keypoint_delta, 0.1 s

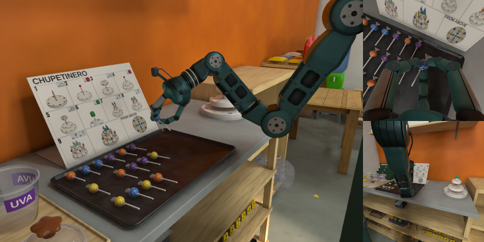R -79 288 875, -56 80 22, 61 22 76, 18, tips 0 -18 153, 16 9 152, -15 8 152. Base. Camera 1237, 0 33 94, 100 1 0

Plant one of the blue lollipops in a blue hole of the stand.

R535497535496488532479481509t500511495i490492495m509493495 B500500500
